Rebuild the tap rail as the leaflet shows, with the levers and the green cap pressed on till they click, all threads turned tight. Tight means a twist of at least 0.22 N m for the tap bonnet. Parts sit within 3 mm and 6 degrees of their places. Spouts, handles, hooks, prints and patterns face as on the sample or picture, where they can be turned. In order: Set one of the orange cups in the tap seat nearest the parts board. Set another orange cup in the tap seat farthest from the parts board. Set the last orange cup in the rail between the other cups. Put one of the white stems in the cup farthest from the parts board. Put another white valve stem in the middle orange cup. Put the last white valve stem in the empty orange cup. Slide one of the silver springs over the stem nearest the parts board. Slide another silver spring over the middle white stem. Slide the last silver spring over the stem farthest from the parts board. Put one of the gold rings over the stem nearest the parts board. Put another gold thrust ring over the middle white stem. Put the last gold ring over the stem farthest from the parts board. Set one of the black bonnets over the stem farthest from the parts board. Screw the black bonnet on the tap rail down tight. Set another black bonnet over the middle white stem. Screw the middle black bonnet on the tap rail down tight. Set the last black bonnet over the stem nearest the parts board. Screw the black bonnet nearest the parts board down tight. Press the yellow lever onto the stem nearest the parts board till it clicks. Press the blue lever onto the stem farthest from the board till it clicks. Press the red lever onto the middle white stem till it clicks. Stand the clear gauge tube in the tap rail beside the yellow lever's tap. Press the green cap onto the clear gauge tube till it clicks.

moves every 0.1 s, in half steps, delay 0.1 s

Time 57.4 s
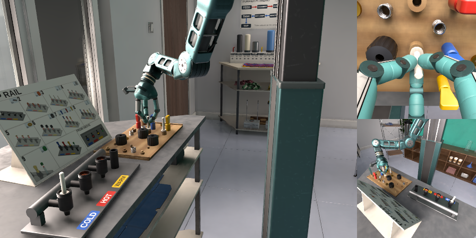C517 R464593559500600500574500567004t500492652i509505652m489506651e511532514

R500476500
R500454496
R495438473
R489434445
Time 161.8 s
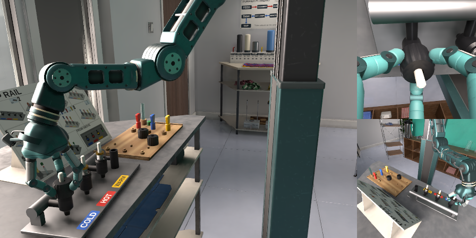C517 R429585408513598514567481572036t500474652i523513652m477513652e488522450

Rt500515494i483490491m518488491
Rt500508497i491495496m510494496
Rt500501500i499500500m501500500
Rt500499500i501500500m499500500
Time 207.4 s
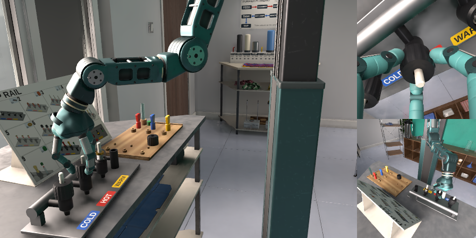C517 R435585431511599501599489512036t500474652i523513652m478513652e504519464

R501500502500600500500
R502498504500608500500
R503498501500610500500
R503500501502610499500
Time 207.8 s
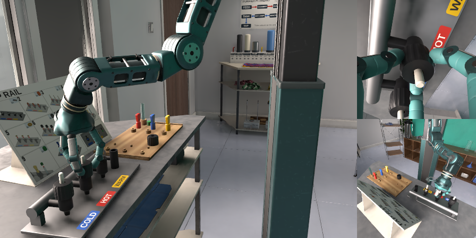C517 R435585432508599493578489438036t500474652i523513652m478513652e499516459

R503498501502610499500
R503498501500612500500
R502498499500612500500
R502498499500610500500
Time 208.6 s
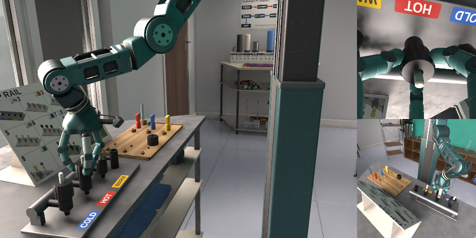C517 R435585432492599493431490428036t500474652i523513652m478513652e482504453

R501498497500610500500
R499498498500610500500
R499498498498610501500
R499498498498610501500
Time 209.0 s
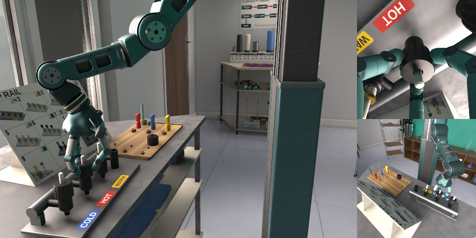C517 R435585432489599501401489503036t500474652i523513652m478513652e481505457

R497498499498610501500
R497498499500610500500
R497498499500610500500
R497498499500610500500
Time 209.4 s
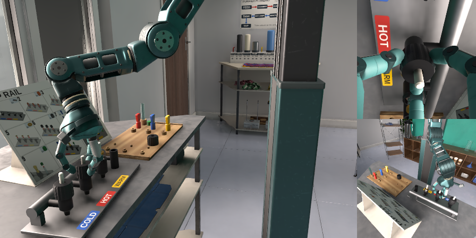C517 R435585431494599509435489575036t500474652i523513652m478513652e487511462

R497498499499610503500t500515494i480490491
R498498501501610502500
R498498501501610502500
R498500501501610502500
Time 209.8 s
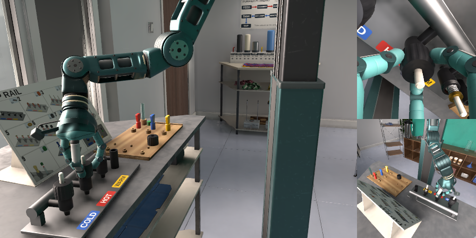C517 R435585431502599511512489599036t500474652i523513652m478513652e497517466

R499498503501608502500
R499498503500606500500
R498498501500578500500i480490491
R500498500501536502500i480490491
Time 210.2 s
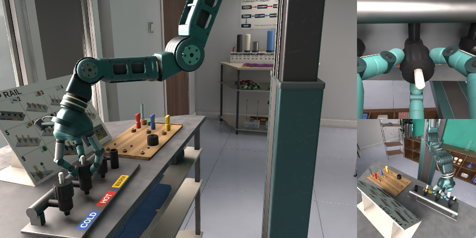C517 R435585431508599507575489566036t500474652i523513652m478513652e503519466

Ri480490491
Ri480490490
Rt500514494i481491491m519489490
Rt500507497i491495496m510494496
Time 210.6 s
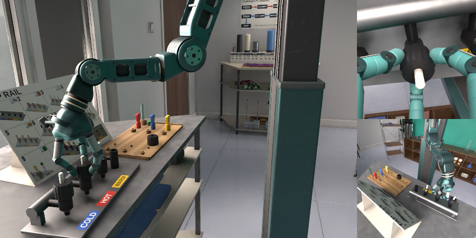C517 R435585431508599507577490563036t500474652i523513652m478513652e504519466

Rt500499500i500500501m500500501
Ri501500500m499500500
Rt500498500i501501500m499501500
Rt500498500i501501499m499501499
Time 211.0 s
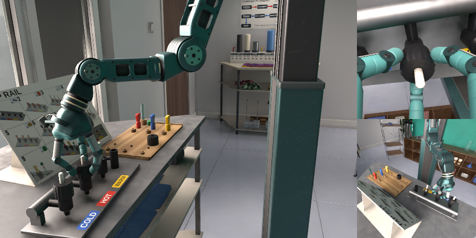C517 R435585431508599507577490563040t500472652i525514653m476514653e503519466

Rt500497500i502501499m498501499
Rt500496500i504502500m496502499
Ri503502500m496502500
hold
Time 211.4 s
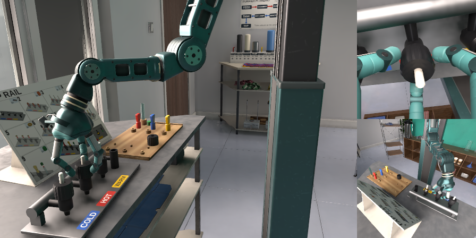C517 R435585431508599507577490563047t500468652i528516652m472516652e503519466

Rt500499500
R501500502500472500500
R503500501499430498500
R500500500499402498500
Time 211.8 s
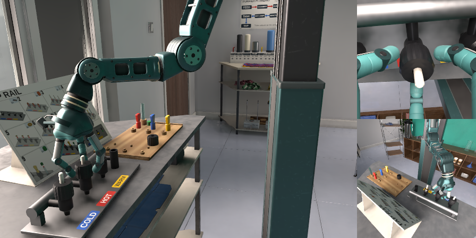C517 R435585431507599509560489580050t500467652i529517652m471517652e502519466

R500500500500392500500
R500498500498390501500
R500500500498390501500
R500500500500390500500
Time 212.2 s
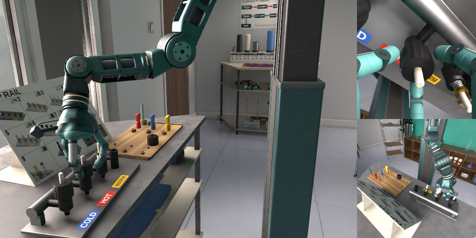C517 R435585431498599510482489598050t500467652i529517652m471517652e495515465

R500500500500390500500
R498498501499390498500
R499498503501390497500
R501500502500390500500
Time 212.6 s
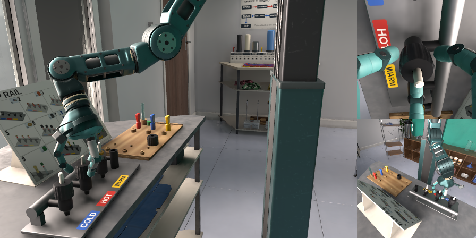C517 R435585432491599506415490552050t500467652i529517652m471517652e485508461

R502500499500390500500
R500498500500392500500
R500498500500392500500
R500500500500390500500
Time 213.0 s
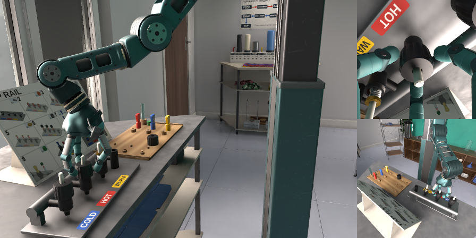C517 R435585432490599497404489473050t500467652i529517652m471517652e481504455

R498500501500390500500
R498500501500390500500
R500500500502390499500
R500500500500390500500
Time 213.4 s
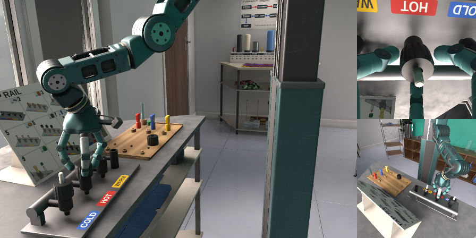C517 R435585432496599490456489411050t500467652i529517652m471517652e484505452

R500500500500390500500
R500500500501390502500
R500500500500390500500
R500500500500390500500
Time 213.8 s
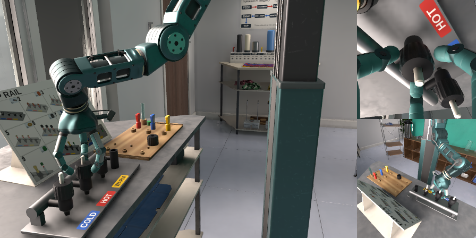C517 R435585432504599490536489407050t500467652i529517652m471517652e493512455

R500500500500390500500
R502500499500390500500
R502500499498390501500
R500500500498392501500
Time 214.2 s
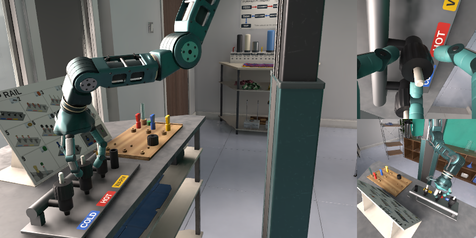C517 R435585431511599496593489465050t500467652i529517652m471517652e501517461

R500500500500394500500
R498500501501416502500t500504500i496498500m504498500
R498500501499458503500
Rt500504500m504498500
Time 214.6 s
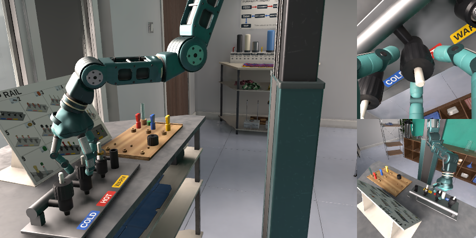C517 R435585431510599503597490522044t500470652i527515652m473515652e504519465

Rt500504500i496498500m504498500
Rt500504500i496498500m504498500
Rt500499500i501500500m504498500
Rt500503499i496498499m504498499
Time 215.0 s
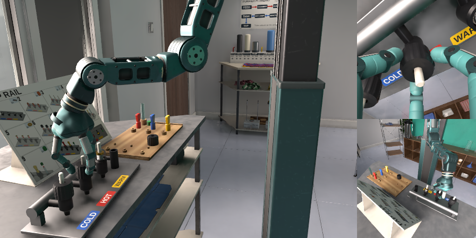C517 R435585431510599502597490522040t500472653i525514653m476514653e504519465

Rt500509496i488493495m511494495
Rt500513495i484491493m514492493
hold
R501500502500518500500t500511496i486492494
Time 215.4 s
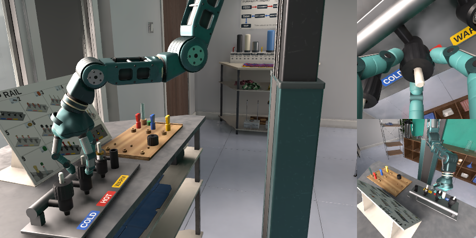C517 R435585431510599502597490522037t500473652i524514652m477513652e504519465

R501500502499560498500
R501500502501594497500
R501500502502606499500t500512496m514492494
R501500502503608501500t500513495i484490492m516490492
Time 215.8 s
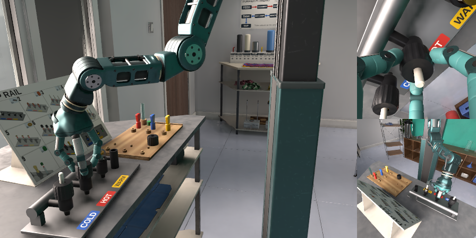C517 R435585431510599496592489463037t500474652i523514652m477513652e501517461

R501500502500610500500t500515494i482489491m518489491
R503500501500610500500i481489491m519489490
R503500501500610500500t500515494
R502500499502610499500
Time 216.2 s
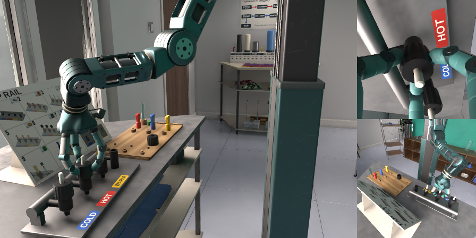C517 R435585432503599490535489407036t500474652i523513652m477513652e494512455

R502500499502610499500
R502500499500610500500
R502500499500610500500
R502500499499610498500
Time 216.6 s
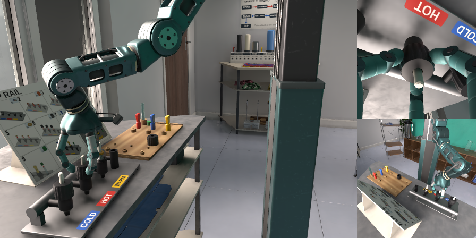C517 R435585432495599491454490412036t500474652i523513652m477513652e485505452

R502498499499610498500
R501498497500610500500
R499500498500610500500
R499500498498610501500
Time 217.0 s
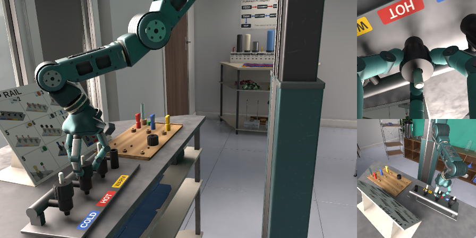C517 R435585432490600498404490474036t500474652i523513652m477513652e480503455

R499498498499610503500
R499500498500610500500
R499500498500610500500
R497500499500610500500
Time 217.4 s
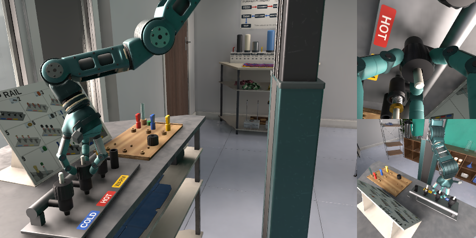C517 R435585431492599506416490554036t500474652i523513652m477513652e484508461

R497500499498610501500
R497500499501610502500
R497500499501610502500
R498500501501608502500
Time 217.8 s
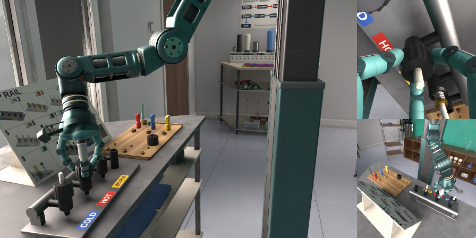C517 R435585431499599511484489598036t500474652i523513652m477513652e494515465

R498500501501610502500
R498500501500610500500
R498500501500606500500
R498500501501592502500
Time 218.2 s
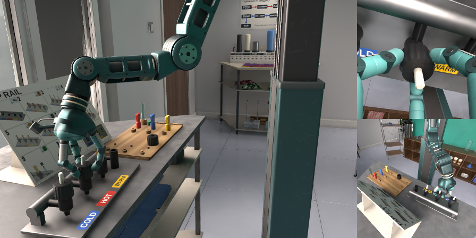C517 R435585431507599508560489579036t500474652i523513652m477513652e502519466

R498498501501552502500
R500498500500516500500i482489491m518488491
R500498500500502500500t500510496i488492494m513491494
Ri487492494m513491494
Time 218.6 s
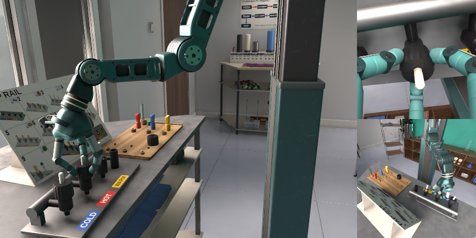C517 R435585431508599506577490563036t500474652i523513652m477513652e504519466

Rt500507498i492494497m508494497
Rt500502499i498499499m502498499
Rt500499500i501500500m499500500
Rt500499500
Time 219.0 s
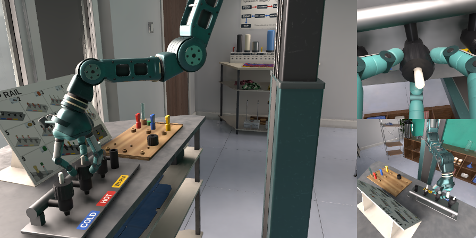C517 R435585431508599507577490563039t500473652i525514652m476514652e504519466

Rt500498500i501501500m499501500
R500500500t500498500i502501500m498501500
Rt500497500i503502500m498501500
Ri502501500
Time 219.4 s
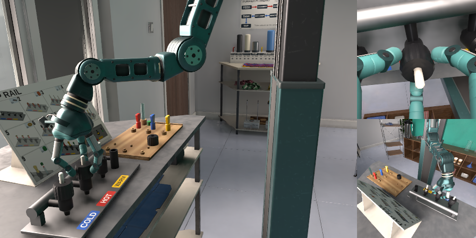C517 R435585431508599507577490563044t500470652i526515652m474515653e503519466

Rt500498500m498501500
Ri501501500m498501500
R501500502500488500500t500499500
R503502501500448500500t500499500
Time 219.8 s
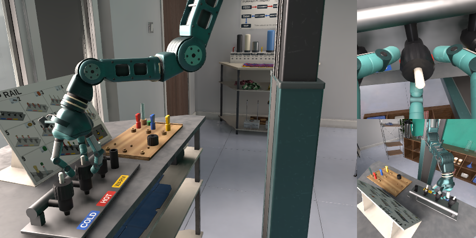C517 R435585431508599507575490566048t500468652i528516652m472516653e503519466

R502502499500412500500
R500500500500394500500
R500500500500390500500
R500500500499390498500
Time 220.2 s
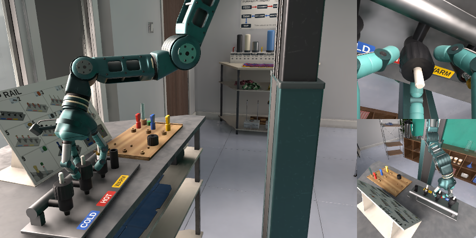C517 R435586431501599511511489599049t500467652i528516652m472516653e498517466

R500500500499390498500
R498500501500390500500
R498500501500390500500
R500498500500390500500
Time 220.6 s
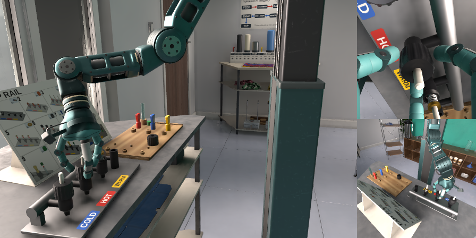C517 R435586431493599508434489574049t500467652i528516652m472516653e488511463

R501498502499392498500
R501500502499390498500
R500500500500390500500
R500500500500390500500
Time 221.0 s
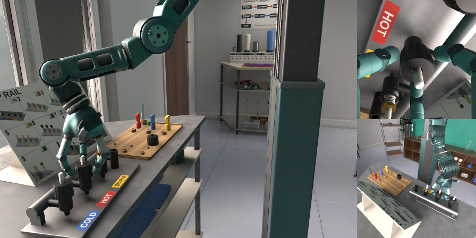C517 R435586432489599500401489502049t500467652i528516652m472516653e481505457

R500498500500390500500
R500498500500392500500
R500500500500390500500
R500500500500390500500
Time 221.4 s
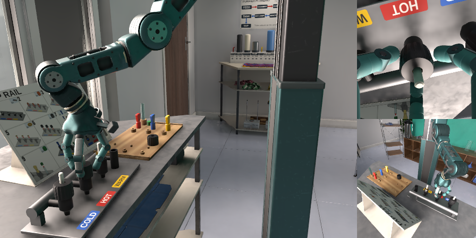C517 R435585432493599492432489428049t500467652i528516652m472516653e482504453

R500500500500390500500
R500500500501390502500
R498500501501390502500
R500500500500390500500
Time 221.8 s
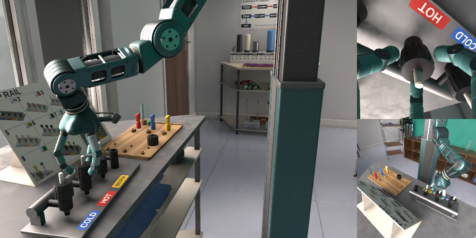C517 R435585432501599489508489401049t500467652i528516652m472516653e490510454

R500500500500390500500
R500500500500390500500
R500500500500390500500
R500500500500390500500
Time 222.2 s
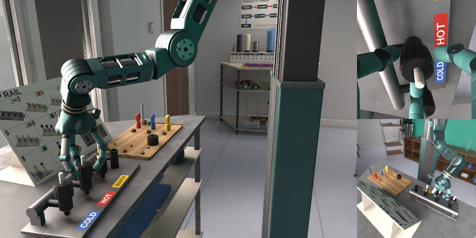C517 R435585431509599494579489439049t500467652i528516652m472516653e499516459

R502502499498390501500
R500500500498394501500
R500500500499404503500t500502500i498499500m503498500
R498500501499440503500t500504500i496498500m505497500
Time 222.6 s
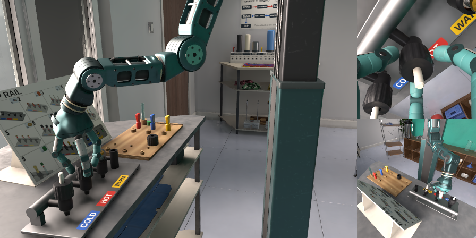C517 R435585431511599501599489513048t500468652i528516652m472516653e504519464

R500500500500478500500
Rt500504500i496498500m505497500
R500500500500500500500t500504500i496498500m501500499
Ri500500499
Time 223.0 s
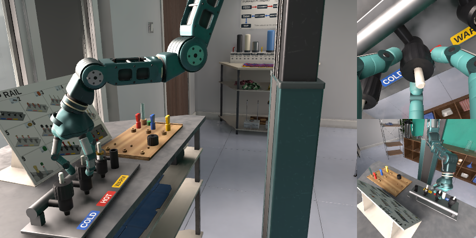C517 R435585431510599502597490523040t500472652i525515653m476514653e504519465

Rt500503499i495497498m506496498
Rt500508497i487493495m514492495
R501500502500508500500t500510496i484491494m517490493
R501500502502544499500t500510496
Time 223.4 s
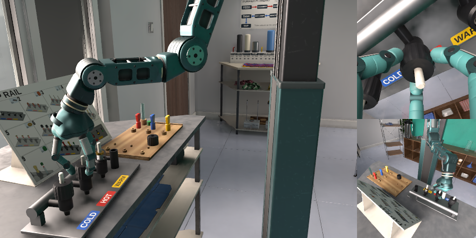C517 R435585431510599502597490520037t500473652i524514652m477513652e504519465

R501500502502582499500i486492494
R501500502500602500500
R501500502500610500500t500511496i485492494m516491493
R501500502500610500500t500513495i483490492m518490491
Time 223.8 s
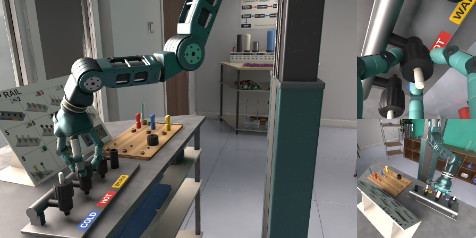C517 R435586431509599495587489452037t500473652i524514652m477513652e501517460

R501500502500610500500t500514494i481489491m520489490
R503500501502610499500t500515494m521488490
R503500501502610499500
R502500499500610500500
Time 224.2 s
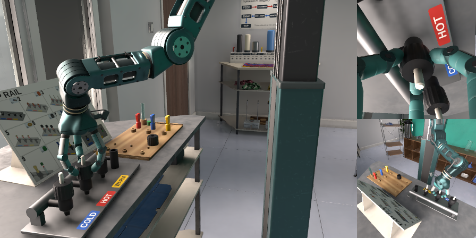C517 R435586432502599490523490403036t500474652i523513652m477513652e492511454

R502500499500610500500
R502500499499610498500
R502500499499610498500
R502500499500610500500
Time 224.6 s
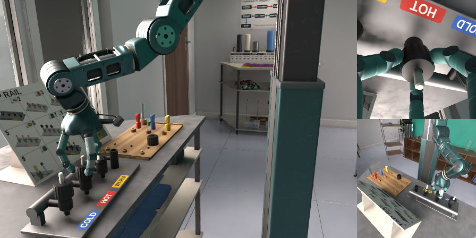C517 R435586432494599491444489418036t500474652i523513652m477513652e483505452

R501500497500610500500
R501500497500610500500
R499500498500610500500
R499500498499610498500
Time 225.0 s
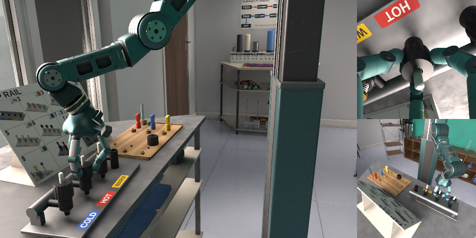C517 R435586432489599499402489486036t500474652i523513652m478513652e480503455

R499500498498610501500
R499500498498610501500
R497500499500610500500
R497500499500610500500
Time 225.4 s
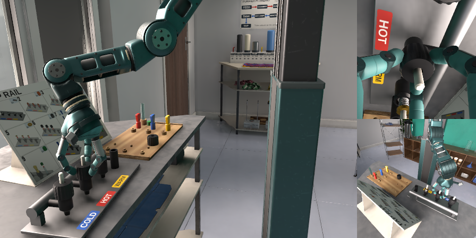C517 R435586431492599507424489564036t500474652i523513652m478513652e486509461

R497500499500610500500
R497500499500610500500
R498500501501610502500
R498500501501610502500
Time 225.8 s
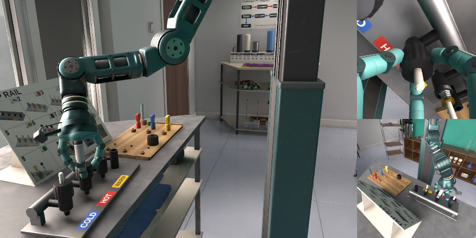C517 R435586431500599511496489599036t500474652i523513652m477513652e495516465

R498500501501610502500
R498500501501608502500
R498500501501604502500
R498500501499570503500
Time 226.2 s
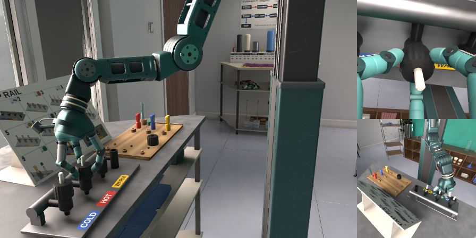C517 R435586431508599508569489572036t500474652i523513652m477513652e502519466

hold
R500498500500504500500
hold
Rt500513495i483491493m517489492
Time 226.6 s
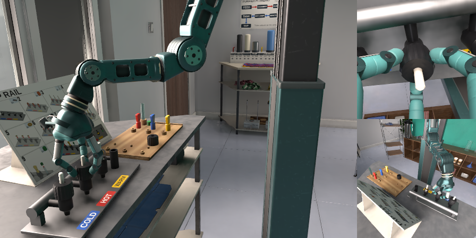C517 R435586431508599507577490563036t500474652i523513652m477513652e503519466

Rt500505498i493496497m508495497
Rt500499500i501500500m500500501
Rt500499500m499501500
Rt500498500i501501500m499501500
